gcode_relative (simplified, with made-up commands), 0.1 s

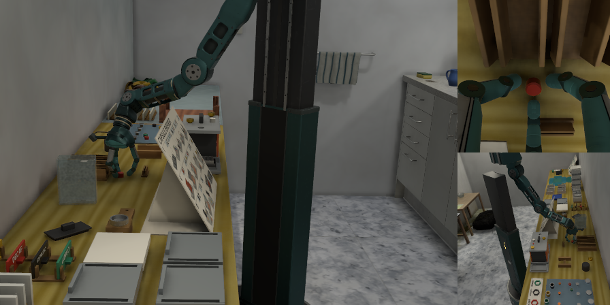R 330 -345 19, 0 0 -100, -97 -23 0, 38, tips 0 -27 152, 23 14 153, -24 14 153. Base. Camera 1470 1143 620, -72 -63 -27, -66 75 3

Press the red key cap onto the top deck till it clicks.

G4 P0
